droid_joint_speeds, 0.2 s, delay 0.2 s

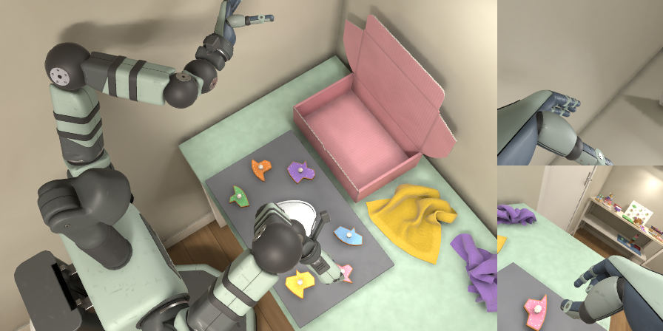R joints 128 -2 32 116 66 -5 106, 468 -217 156, 35 0 -94, 0 -100 0, 14, tips 13 20 104, 13 58 105, 6 36 63, -8 34 56. L joints 165 23 44 109 74 39 98, 565 246 646, 97 -19 15, -18 -98 -6, 81, tips 13 10 103, 18 -89 104, 3 -89 105, -11 -90 102. Torso joints 767. Camera 205 -410 1473, 16 39 -91, 85 -52 -8

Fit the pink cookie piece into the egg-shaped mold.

[-0.22, -0.06, -0.08, -0.17, -0.05, 0.07, 0.00, 0.83, 0.000, 0.000, 0.000, 0.000, 0.000, 0.000, 0.000, 0.000, 0.000, 0.000, 0.000, 0.000, 0.01, 0.00, 0.00, 0.01, 0.01, 0.00, 0.00, 0.00, 0.000, 0.000, 0.000, 0.000, 0.000, 0.000, 0.000, 0.000, 0.000, 0.000, 0.000, 0.000, 0.000]
